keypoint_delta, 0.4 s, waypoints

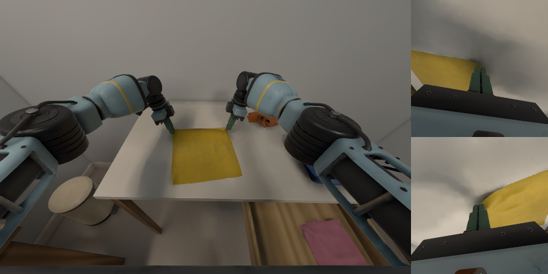R 110 424 479, -24 97 -9, 0 -9 -100, 2. L -154 432 460, 26 96 -11, 2 11 99, 2. Base. Head 0 46. Camera 1292, 0 72 70, 100 0 0

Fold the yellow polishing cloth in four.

R497505499504502510506502501 L499500500500499495500500504 B500500500 E500500
